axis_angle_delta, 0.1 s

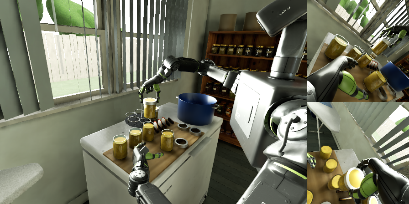R 486 -253 240, -1 0 -100, 99 12 0, 64, tips 16 6 125, 23 87 125, 6 85 125, -10 43 56, -22 42 51. L 426 -55 69, -45 -87 -20, -89 46 0, 90, tips 15 6 124, 21 -99 126, 4 -100 125, -12 -100 122, -28 -100 105. Base. Camera 309 562 527, 18 -92 -34, -98 -20 4

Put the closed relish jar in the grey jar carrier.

right position: 2.1 -5.7 -0.1; rotation: -0.05 -0.05 1.00 4.5; gripper: 4.9; thumb: 0.1 3.2 -0.5; index: -0.2 -1.6 -0.1; middle: 0.1 -1.5 -0.3; ring: 0.0 0.0 0.0; little: 0.0 0.0 0.0
left position: 0.0 0.0 0.0; rotation: -0.98 0.02 -0.22 0.1; gripper: 9.1; thumb: 0.0 0.1 0.0; index: 0.0 0.0 0.0; middle: 0.0 0.0 0.0; ring: 0.0 -0.1 -0.1; little: 0.0 0.0 0.0
base: 0.0 0.0 0.0
